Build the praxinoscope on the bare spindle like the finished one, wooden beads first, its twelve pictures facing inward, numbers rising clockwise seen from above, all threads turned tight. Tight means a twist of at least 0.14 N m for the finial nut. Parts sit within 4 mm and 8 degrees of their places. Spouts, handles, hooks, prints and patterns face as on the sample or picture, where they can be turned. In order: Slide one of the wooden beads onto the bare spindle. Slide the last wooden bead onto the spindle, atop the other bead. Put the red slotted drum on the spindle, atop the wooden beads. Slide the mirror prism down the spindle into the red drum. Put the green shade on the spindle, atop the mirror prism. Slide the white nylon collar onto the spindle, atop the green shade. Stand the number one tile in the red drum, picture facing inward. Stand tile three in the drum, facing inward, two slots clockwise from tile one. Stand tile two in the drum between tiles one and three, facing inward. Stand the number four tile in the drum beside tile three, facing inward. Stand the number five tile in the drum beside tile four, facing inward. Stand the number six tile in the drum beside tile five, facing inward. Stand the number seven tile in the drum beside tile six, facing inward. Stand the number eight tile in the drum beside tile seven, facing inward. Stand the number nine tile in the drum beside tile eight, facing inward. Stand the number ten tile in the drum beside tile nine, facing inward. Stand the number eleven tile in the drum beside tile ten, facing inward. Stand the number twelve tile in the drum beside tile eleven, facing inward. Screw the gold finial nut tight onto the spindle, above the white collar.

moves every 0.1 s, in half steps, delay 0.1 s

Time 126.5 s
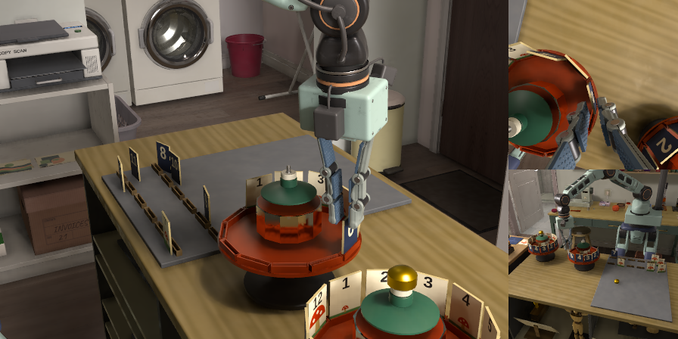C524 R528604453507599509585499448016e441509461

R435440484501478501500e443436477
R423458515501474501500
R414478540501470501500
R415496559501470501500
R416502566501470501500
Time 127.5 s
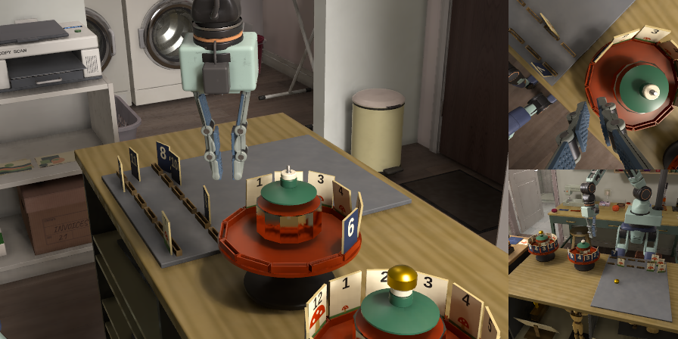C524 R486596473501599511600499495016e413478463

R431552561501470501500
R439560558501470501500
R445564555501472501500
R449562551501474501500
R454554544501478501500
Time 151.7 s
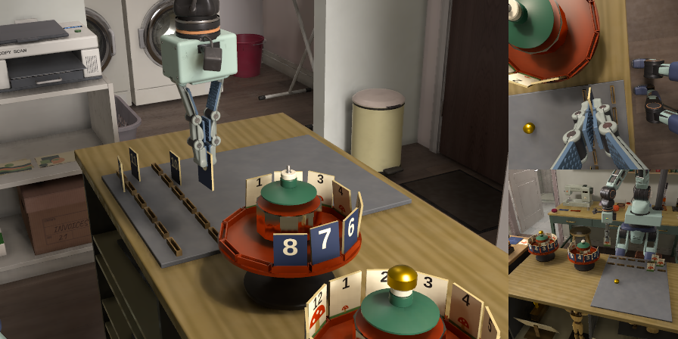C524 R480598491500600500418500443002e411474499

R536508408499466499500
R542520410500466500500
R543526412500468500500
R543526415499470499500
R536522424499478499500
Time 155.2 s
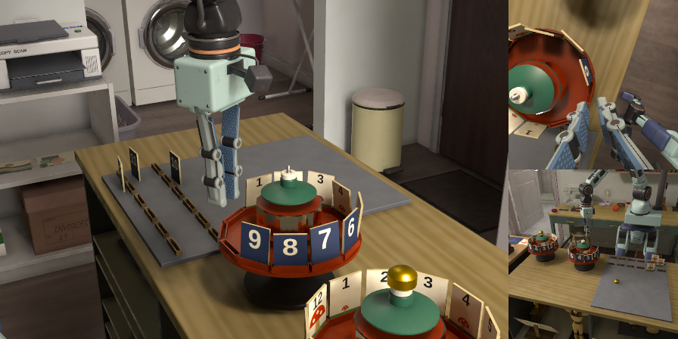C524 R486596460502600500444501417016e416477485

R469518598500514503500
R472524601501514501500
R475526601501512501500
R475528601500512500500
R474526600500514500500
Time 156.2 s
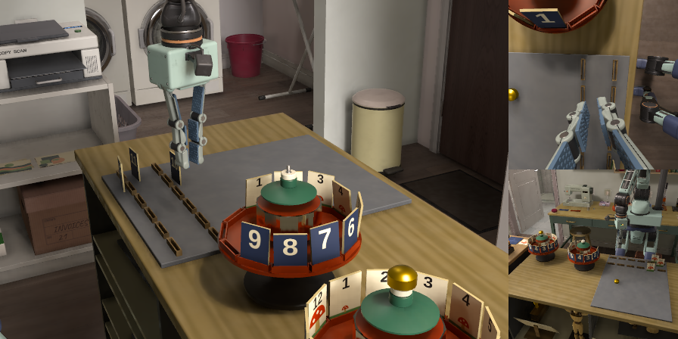C524 R471607514500600499425500434016e409475507

R475526601501512499500
R476526597501514499500
R475526598501514501500e502520545
R475526601501512501500e500522547
R477524594501512499500e497522549
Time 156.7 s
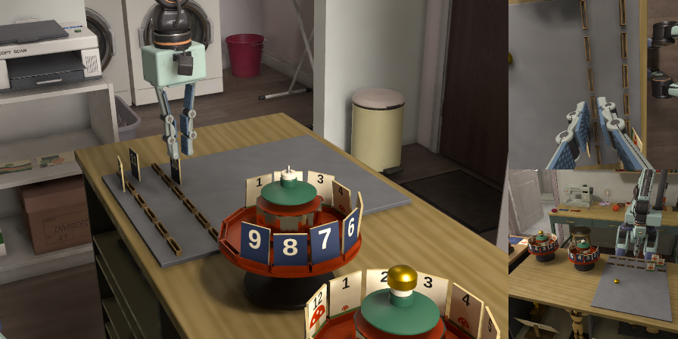C524 R464615542500600499418499443016e409479521

R478522584501510499500
R483518563501508499500
R489512544503506500500
R494506525
hold
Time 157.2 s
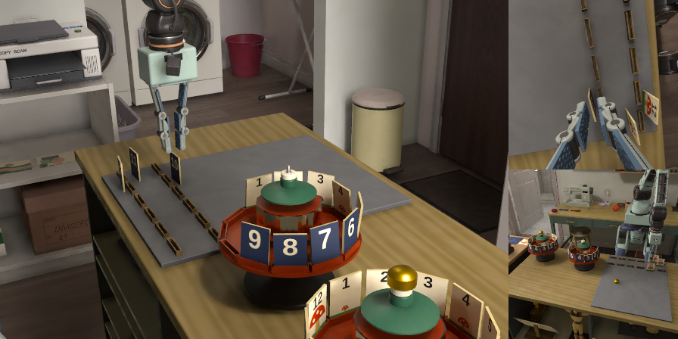C524 R458620562500600500413500451016e408484532

R500500503500500500500
R500500500
hold
R501508499
R501520501
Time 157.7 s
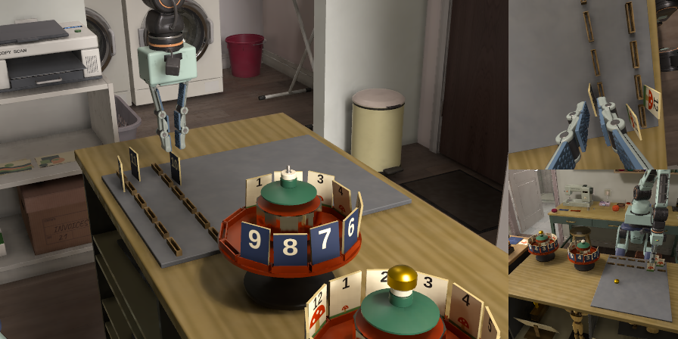C524 R458620563500600500413500451016e408485533

R501530501
R501532501
R500528500
R500522500
R500514500
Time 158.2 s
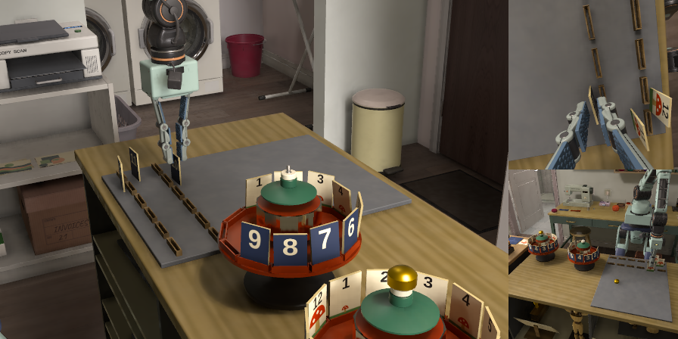C524 R459627564500600500413500451016e411489536

R500506500
hold
hold
R500500500500500500484
hold
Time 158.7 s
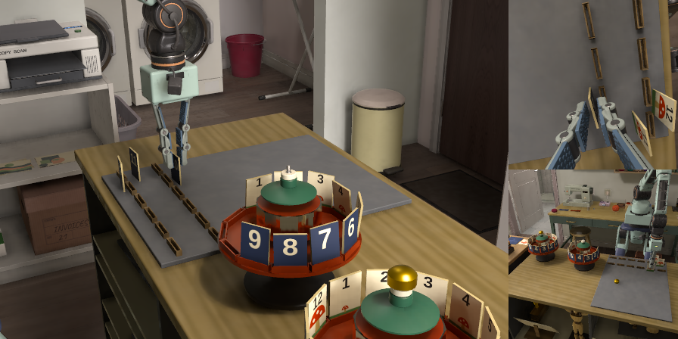C524 R458629564500600500413500451016e412490536

hold
hold
hold
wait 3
R500484500
R502464496
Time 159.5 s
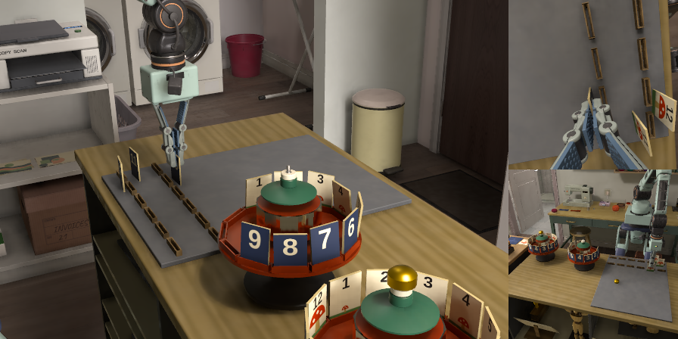C524 R458629564500600500413500451002e412490536

R508450470
R516442444
R523442423
R525446413
R528448407
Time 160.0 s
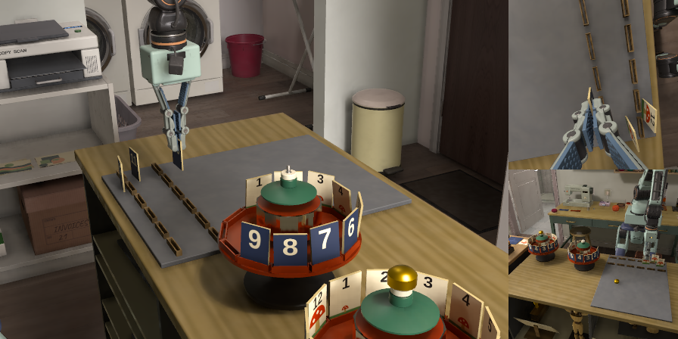C524 R461616553500600500413500451002e408481527

R528450404499502501500
R528452410
R526454412
R528456404
R528462404
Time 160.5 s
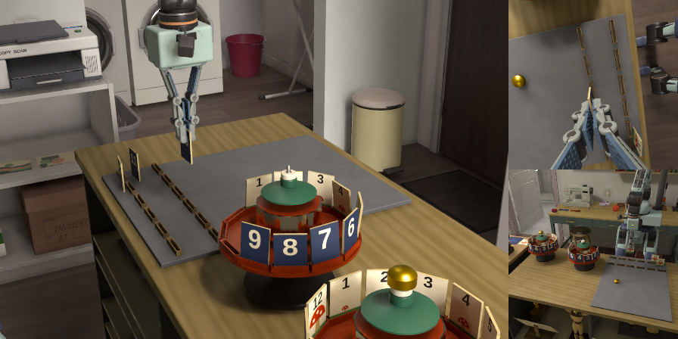C524 R469602528500600500412500452002e405474512

R532472400499500499500
R529486400
R531502399
R531512399500502500500
R531518399
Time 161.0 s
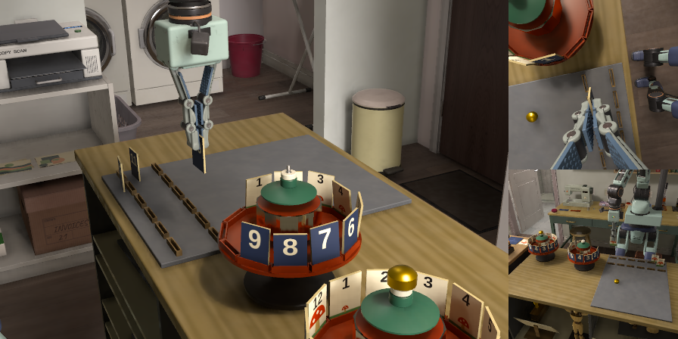C524 R477596500500600500412500452002e407472502

R529522397
R531524399
R529522403
R526520412
R522516424
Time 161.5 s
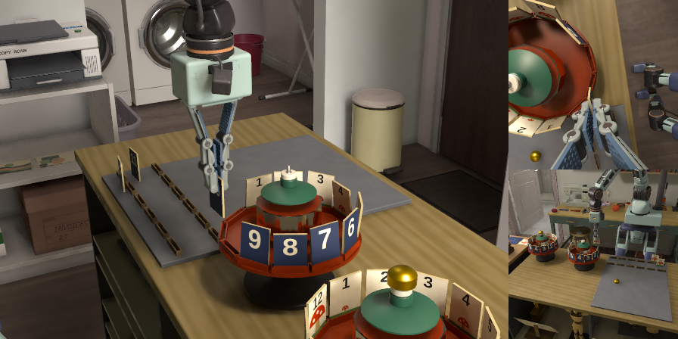C524 R485602473500600500412500452002e419478493

R517512445
R511508465
R506504483
R502500496499502499500
R500500500
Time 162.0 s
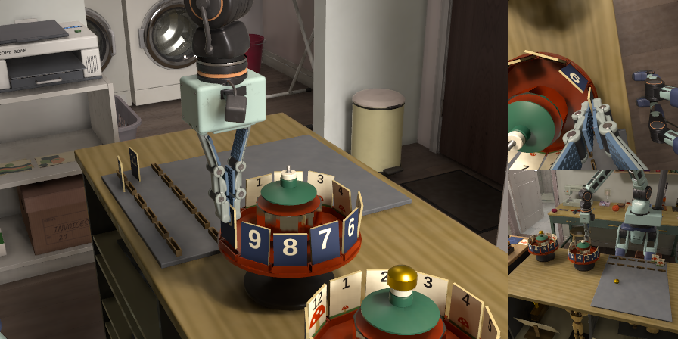C524 R489605459500600500412500452002e424482487

hold
hold
R500504500
R501506501
R501510501
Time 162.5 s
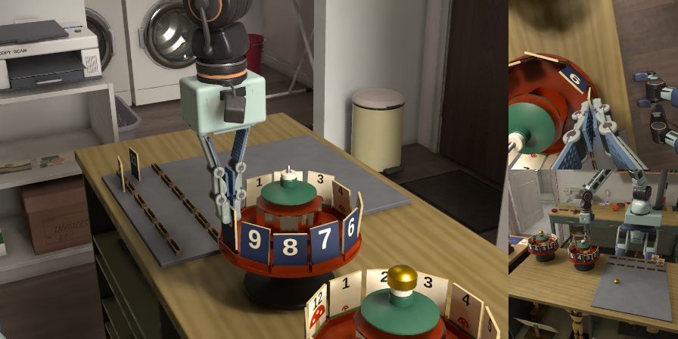C524 R489606459501600499412500453002e424482487

R500512500
R500512500
R500512500
R500512500
R500510500
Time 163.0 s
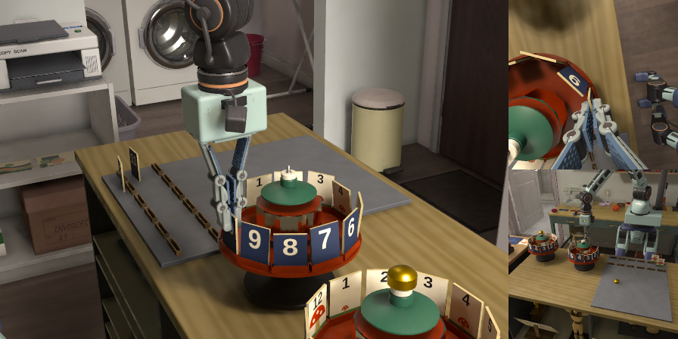C524 R489609459501600499412500453002e426484487

R500506500
hold
hold
R500500500500498500510
hold
hold
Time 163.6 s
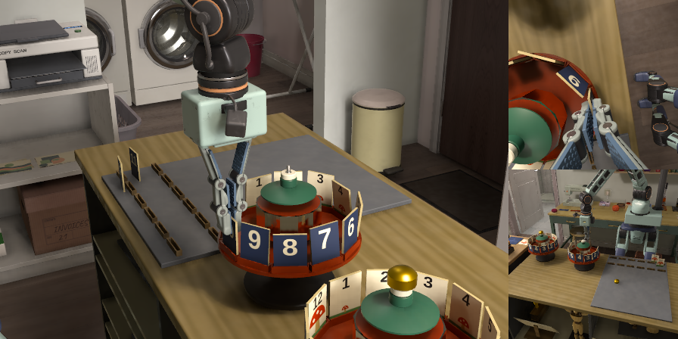C524 R489610459501600500412500453002e426484487

hold
R497494506
R493482515
R485462528
R476442542
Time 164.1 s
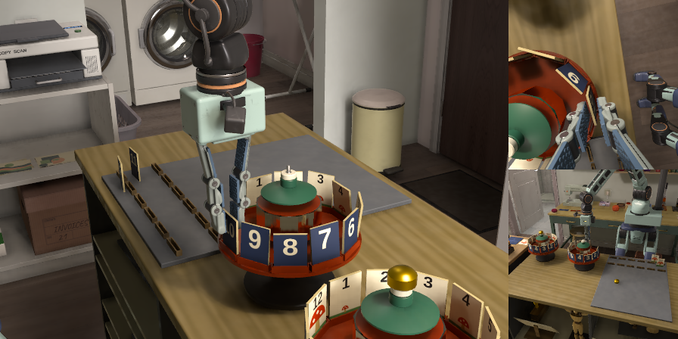C524 R488608461501600500412500452016e425483488

R467440559
R461452575
R458476587
R457498594
R455514595
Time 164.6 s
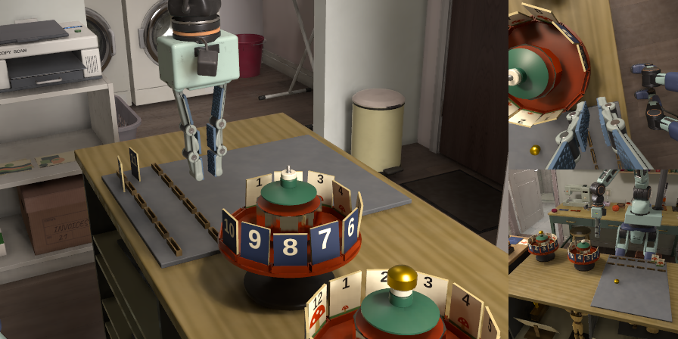C524 R479596478501600499412501452016e410473495

R455522595
R457526591
R455528592
R455528592501498501500
R458526592
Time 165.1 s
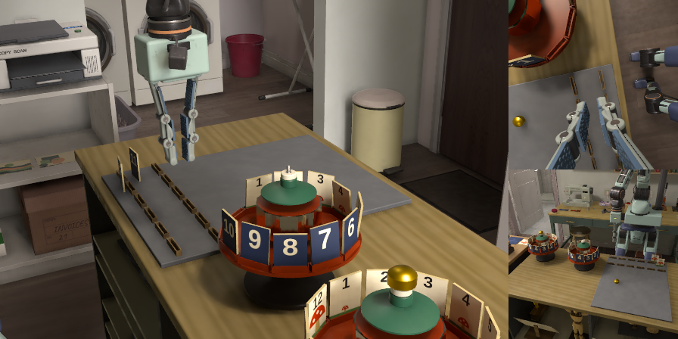C524 R467601504501600499412501453016e403471503

R458526592
R457526594
R455526592500500500500
R457526591
R457526591
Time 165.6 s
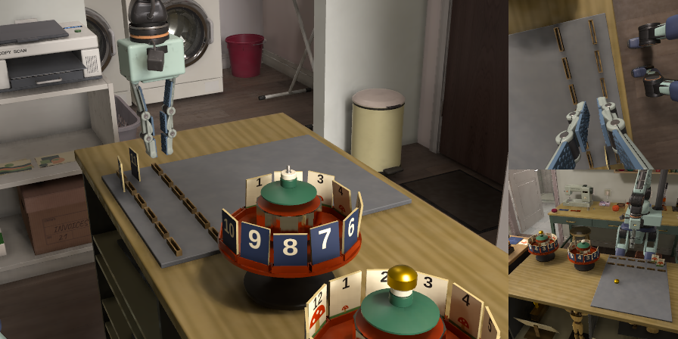C524 R456609529501600499412500452016e401472513

R458526592501498501500
R458526592
R458526592
R458526587
R464522578
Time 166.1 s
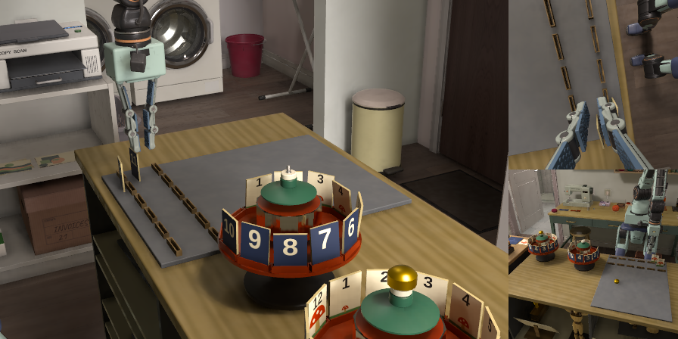C524 R444616555500600499413500451016e399476527

R473516559
R482512542
R490508524
R496502510
hold
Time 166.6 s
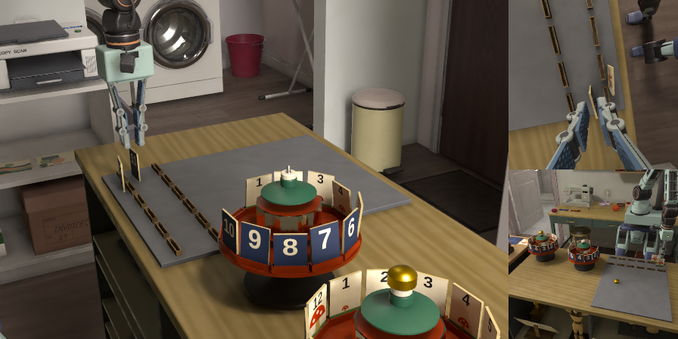C524 R437620569500600500413500451016e396480535

hold
hold
R499514501
R500528503
R501534501
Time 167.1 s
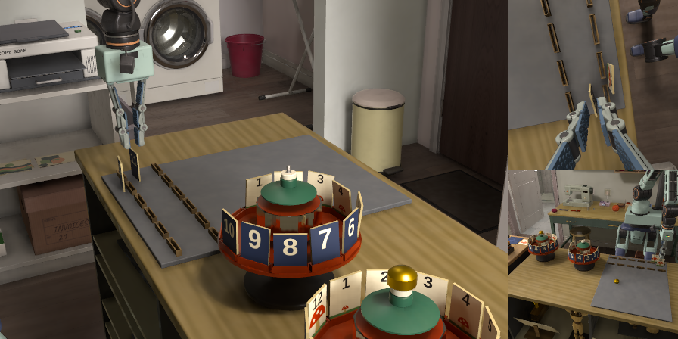C524 R437621570500600500413500451016e397481536

R500530500
R500524500
R500518500
R500510500
hold
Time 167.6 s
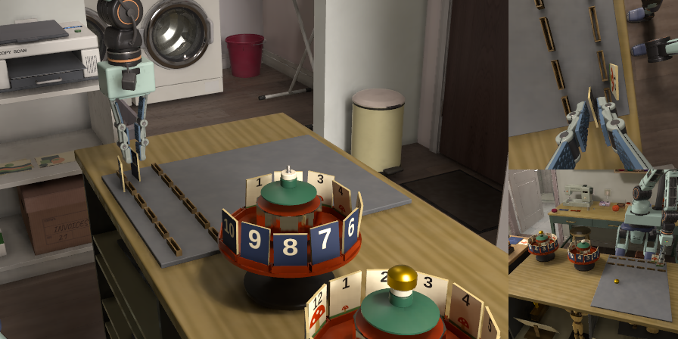C524 R437629570500600500413500451016e400485539

hold
R500500500500500500484
hold
hold
hold
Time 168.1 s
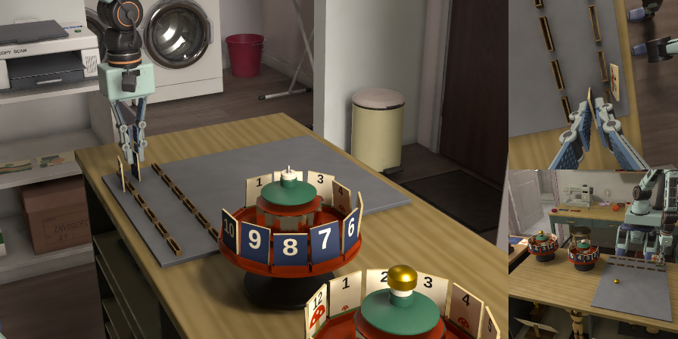C524 R437629570500600500413500451004e400485540

hold
hold
R500484500
R503466494
R515452472
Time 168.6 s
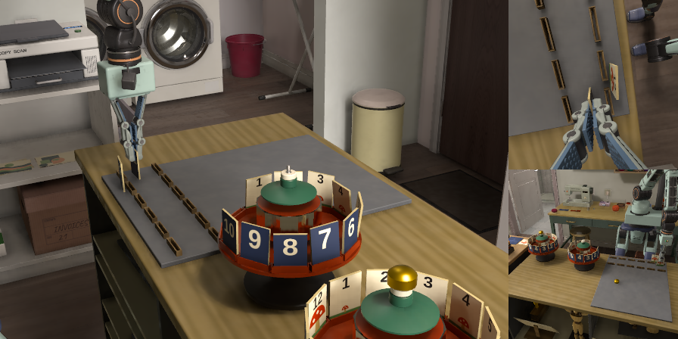C524 R437627570500600500413500451002e400485539

R527450447
R537452426500506500500
R542458413500514500500
R545460411499518501500
R543462415499518501500
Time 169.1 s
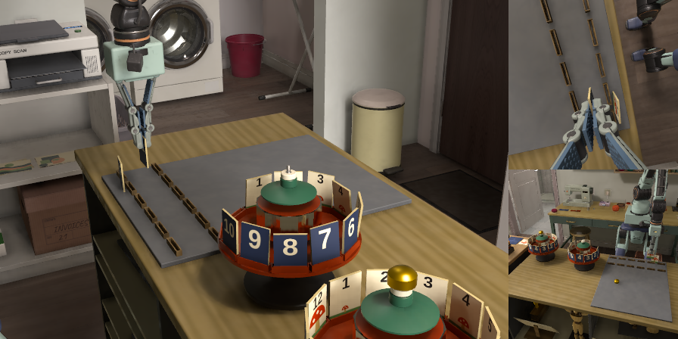C524 R446614552500600501410501457002e398476526

R546464412499518499500
R543466412499518499500
R545468411497518500500
R546472409497516500500
R546480409500516500500
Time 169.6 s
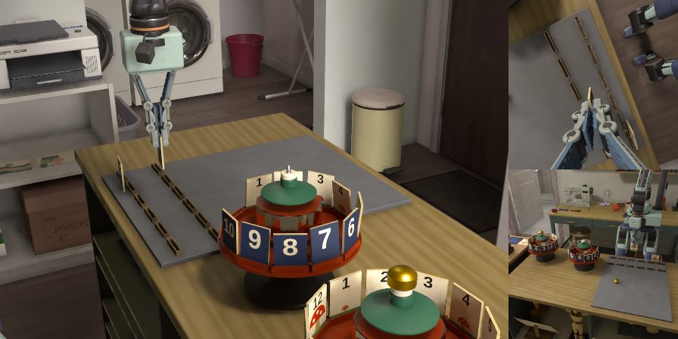C524 R458605528500600500404500473002e399471514

R548486408500518500500e523500467
R549494406499518499500
R550502405499518499500
R548506405499518499500
R546508406499518499500
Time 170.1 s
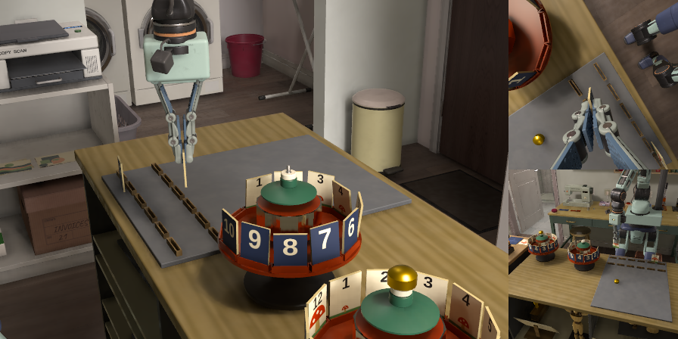C524 R471603502500600500401500489002e406472506

R548508408499518499500
R547508408499516499500
R540508418499512499500
R536506430
R527504450
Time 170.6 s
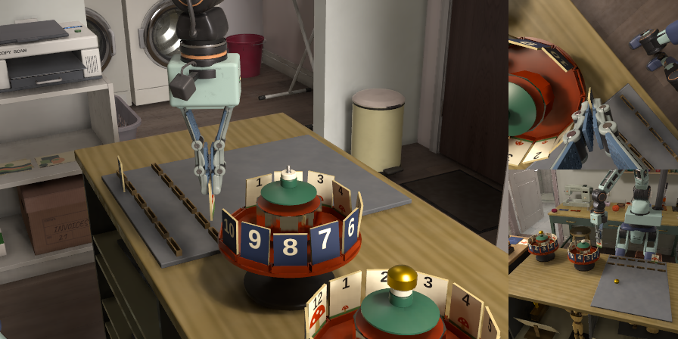C524 R483605478501600500400501503002e417478499

R516502468
R509502483
R503500494
hold
hold
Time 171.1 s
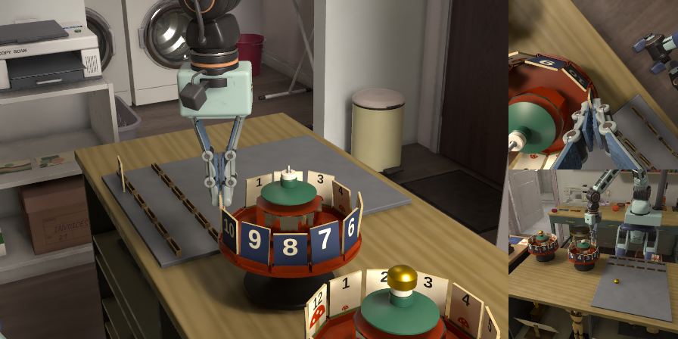C524 R486605471501600499400501503002e421480496

hold
R500504500
R500508500
R500510500
R500510500
R500512500
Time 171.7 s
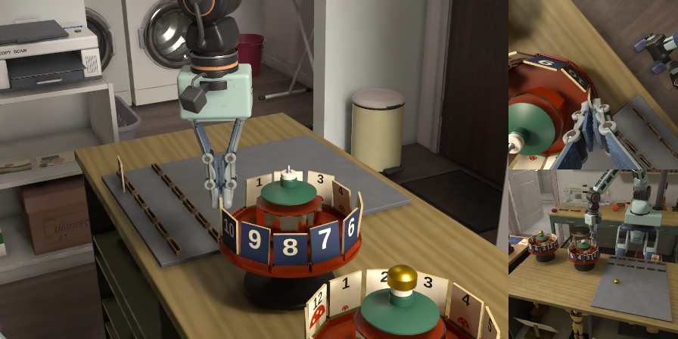C524 R486606471501600499400501503002e422481496

R500514500
R500512500
R500510500
hold
hold
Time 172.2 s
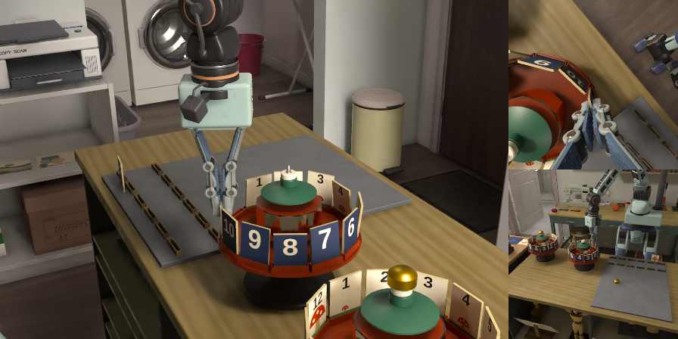C524 R486610471501600499400501503002e424482496

hold
hold
hold
hold
hold
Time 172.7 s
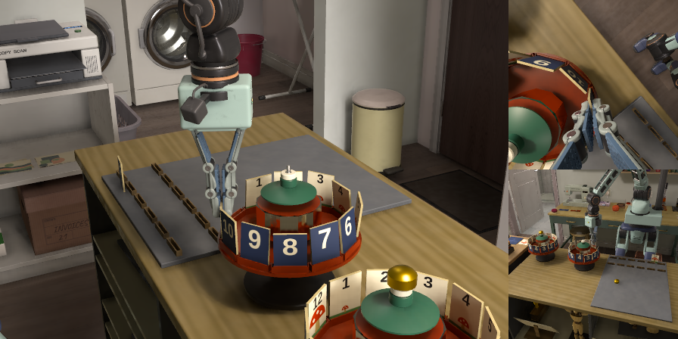C524 R486610471501600499400501503002e424482496

hold
hold
R500500500501500501510
hold
hold
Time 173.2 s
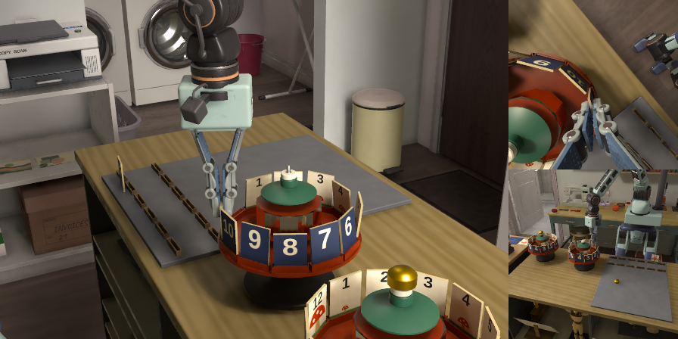C524 R486610471501600499400501503006e424482496

hold
R501498501
R501486513
R501468527
R500446547499498499500
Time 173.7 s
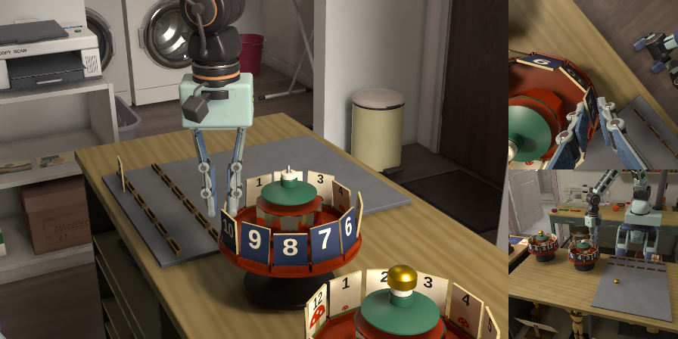C524 R486609472501600500400501503016e423482496

R497436564497496500500
R480450580497492500500
R462474591497490500500
R445500593496488501500
R438520589496490501500
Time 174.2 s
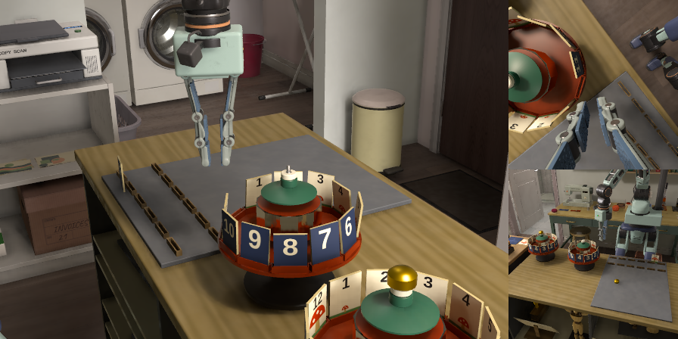C524 R482596491502600498400502498016e411474504

R437530588497490503500
R436532583496490501500
R436532583497490500500
R436532583497488500500
R434534585497488500500
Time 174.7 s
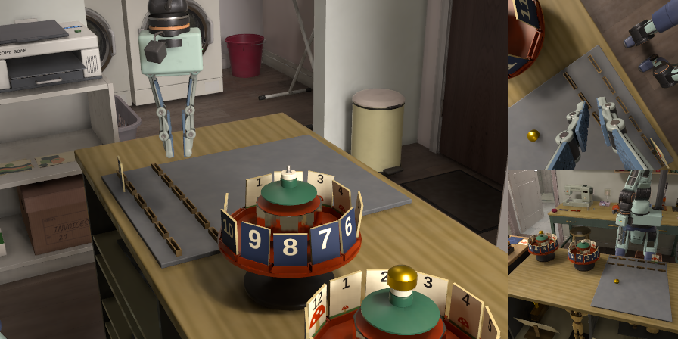C524 R465603515502600494401501488016e402472512

R434534585497490500500
R436532583497490500500
R436532583499490501500
R437532585499490501500
R439532583497490500500
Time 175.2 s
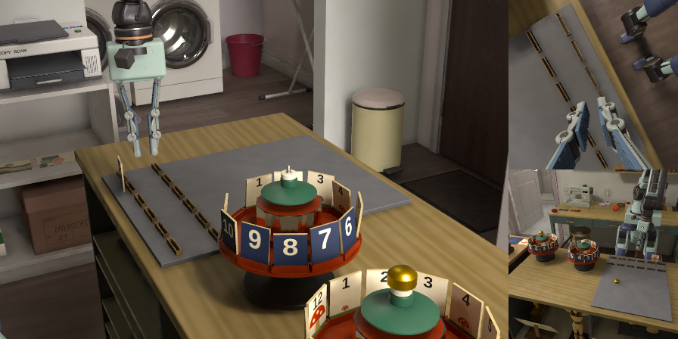C524 R448612538503600491403501478016e395474524

R443528576497490500500
R452524562497492500500
R466518543499494501500
R478512529500496500500
R491504514
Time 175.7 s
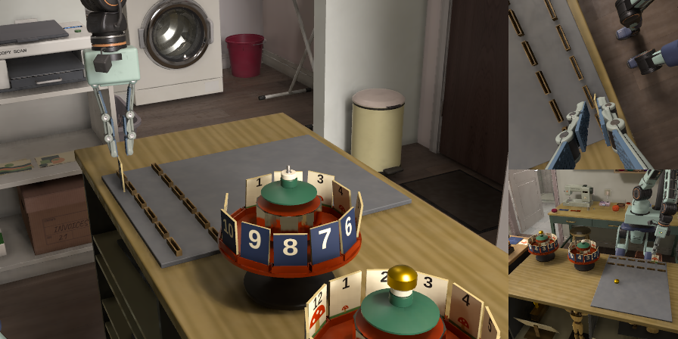C524 R433620557504599488405500470016e390478536

hold
hold
hold
R499518499500498500500
R500534497
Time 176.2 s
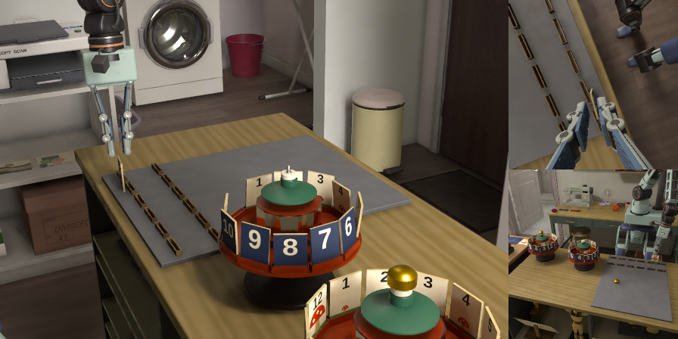C524 R432620558504599488405500469016e389479537

R500538497500498500500
R501532499
R500526500
R500518500
R500510500
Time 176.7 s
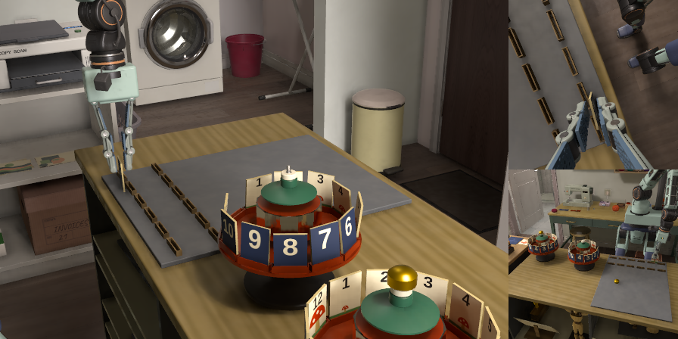C524 R432629558504599488405500468016e393483542

hold
hold
R500500500500500500484
hold
hold
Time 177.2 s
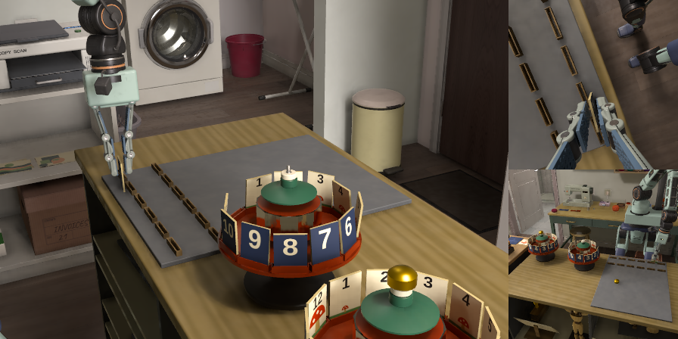C524 R432630558504599488405500468010e393484542

hold
hold
hold
R500486500
R502470496
R513460476
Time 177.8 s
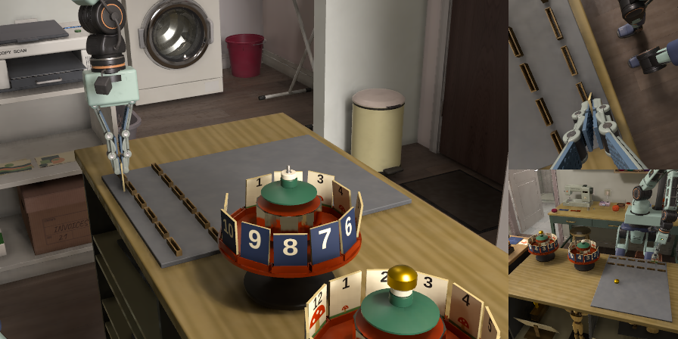C524 R432629558504599488405500468002e393483542

R529458453500502500500
R544462430501512501500
R550470419500524500500
R553476416499530501500e526488458
R551478418497532500500e525492462
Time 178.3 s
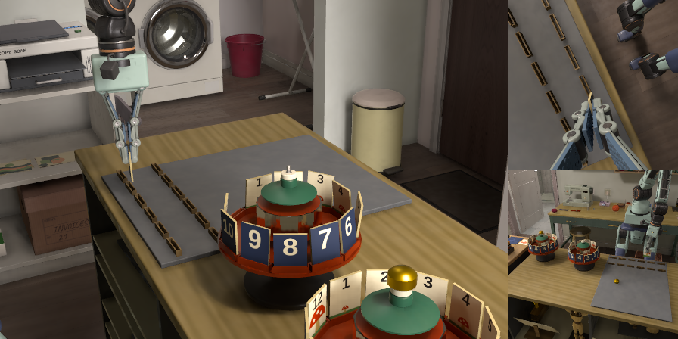C524 R441619544503599489403500477002e394477530

R556480416499534499500
R559480419499534499500
R561480422499532499500
R563482424499532499500
R564484425499534499500
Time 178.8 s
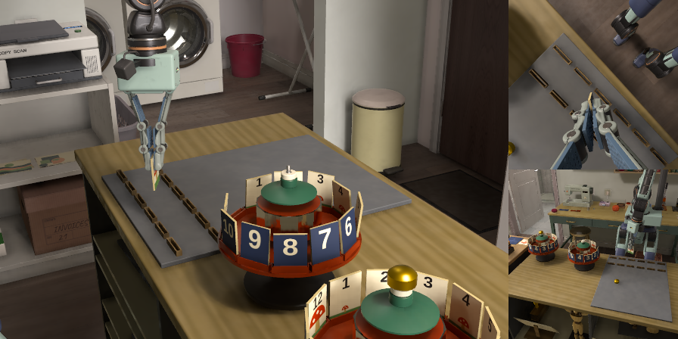C524 R456613521499599488400500508002e402475521

R567484425499534499500
R567486425500532500500
R568484424499534499500
R567486428499532499500
R565486429499530499500
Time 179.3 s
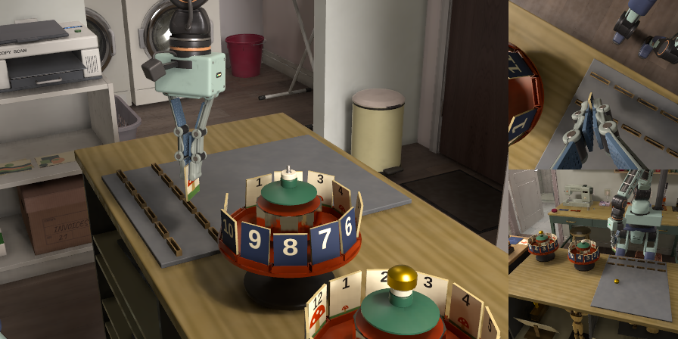C524 R474609501495599489408500539002e413480516

R558488436499520499500
R548490446499510499500
R533492463
R523494475
R513496488
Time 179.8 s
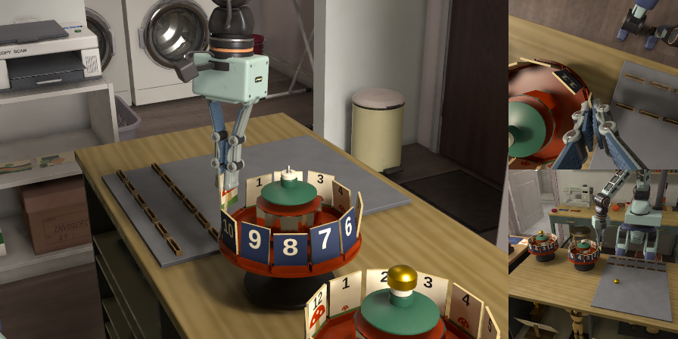C524 R488606485494599489415501553002e423486512

hold
hold
hold
R499504499
R497508497
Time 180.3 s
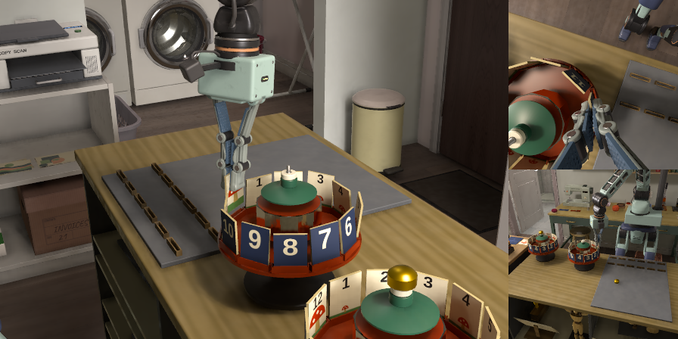C524 R490605483494599488415501553002e424486511

R497510497
R497510497
R499510499
R500510500
R500512500
